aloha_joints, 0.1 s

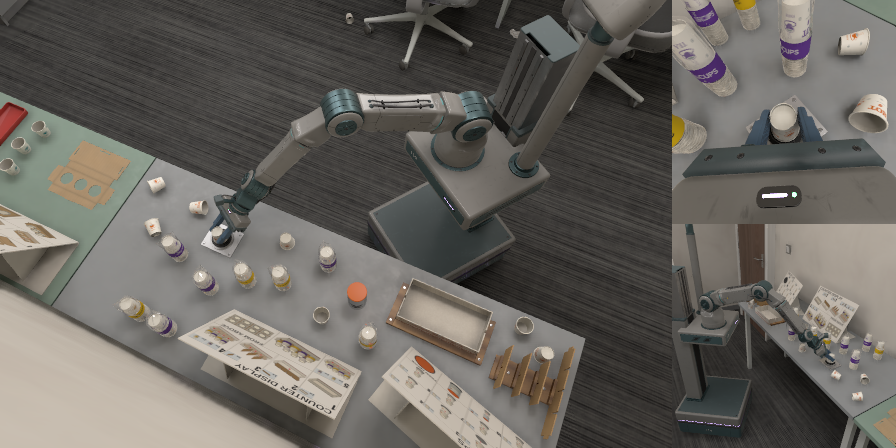R joints 17 64 4 73 110 14 55, 834 -147 49, 77 6 -64, 7 -100 -1, 38. Torso joints 521. Base. Camera 744 577 1443, -16 -37 -91, -88 48 -4
[0.297, 1.121, 0.063, 1.273, 1.917, 0.246, 0.954, 0.35, 0.521, 0.000, 0.000, 0.000]

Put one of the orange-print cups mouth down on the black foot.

[0.294, 1.129, 0.058, 1.267, 1.929, 0.249, 0.945, 0.60, 0.521, 0.000, 0.000, 0.000]
